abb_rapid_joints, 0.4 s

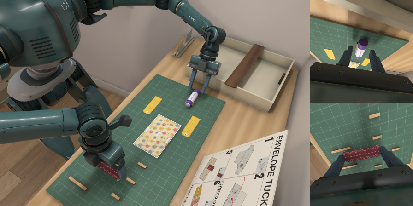R joints 110 42 -121 104 -81 69 -32, 462 -199 80, 4 1 -100, 100 -3 4, 96. L joints 80 53 -89 77 -68 71 -71, 531 260 52, 1 -47 -88, 100 1 0, 45. Torso joints 336. Base. Camera 727 -378 665, -36 57 -74, 85 53 0
T_ROB_R: MoveAbsJ [110.3,42.2,-120.9,104.4,-80.8,68.8,-31.6], vmax, fine, tool0;
T_ROB_R: g_MoveTo 95.5;
T_ROB_L: MoveAbsJ [80.2,52.8,-88.7,77.3,-67.9,71.3,-70.8], vmax, fine, tool0;
T_ROB_L: g_MoveTo 44.6;
Set_torso [335.9];
Set_base [0.0,0.0,0.0];

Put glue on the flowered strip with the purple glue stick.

T_ROB_R: g_MoveTo 90.1;
T_ROB_L: MoveAbsJ [77.6,51.9,-88.9,75.6,-68.3,69.3,-73.3], vmax, fine, tool0;
